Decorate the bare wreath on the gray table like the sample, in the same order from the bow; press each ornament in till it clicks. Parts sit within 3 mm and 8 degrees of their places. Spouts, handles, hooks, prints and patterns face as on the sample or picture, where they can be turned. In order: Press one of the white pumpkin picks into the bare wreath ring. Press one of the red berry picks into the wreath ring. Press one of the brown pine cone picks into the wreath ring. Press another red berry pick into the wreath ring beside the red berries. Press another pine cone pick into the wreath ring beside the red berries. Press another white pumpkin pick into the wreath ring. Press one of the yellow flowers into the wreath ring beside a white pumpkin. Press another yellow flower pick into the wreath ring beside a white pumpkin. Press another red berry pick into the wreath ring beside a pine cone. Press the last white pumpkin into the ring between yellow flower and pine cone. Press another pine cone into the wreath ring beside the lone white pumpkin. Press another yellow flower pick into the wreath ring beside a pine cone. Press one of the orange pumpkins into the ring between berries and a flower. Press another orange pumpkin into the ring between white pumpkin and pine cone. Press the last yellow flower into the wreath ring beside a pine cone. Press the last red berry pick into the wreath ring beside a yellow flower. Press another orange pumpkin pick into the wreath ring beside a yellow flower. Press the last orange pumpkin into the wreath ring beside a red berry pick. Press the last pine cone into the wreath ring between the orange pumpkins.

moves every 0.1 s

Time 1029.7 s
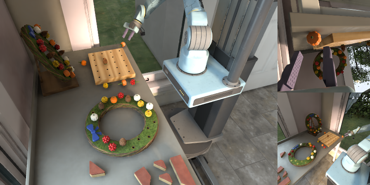C544 R483670555451567444576500435040e569582572

R499504500
hold
hold
hold
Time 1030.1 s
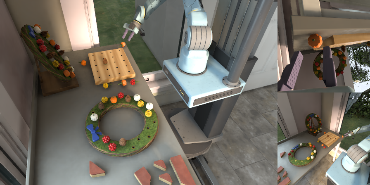C544 R483671555452567444576500435040e568583573

R495506495
R490512490
R489514488
R491512489
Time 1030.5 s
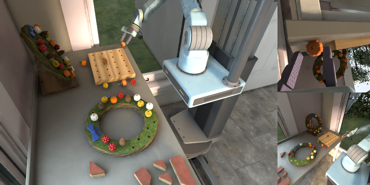C544 R480675552452567444576500435040e565586574

R493509492
R494507494
R496504497
R497502500
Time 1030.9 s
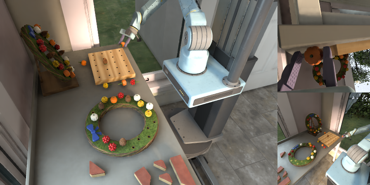C544 R477678549452567444576500435040e562589574

hold
hold
R500499500500500500460
hold
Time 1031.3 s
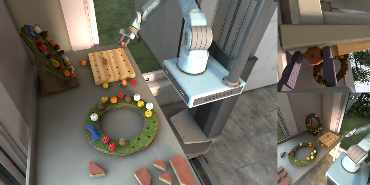C544 R477678550452567444576500435036e561589574

hold
hold
hold
hold
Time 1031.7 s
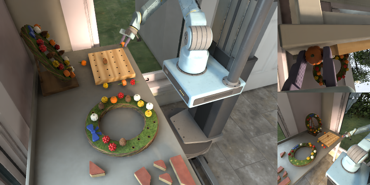C544 R477678550452567444576500435030e561589574

hold
hold
R500496500
R500491498
R499483489503499499500
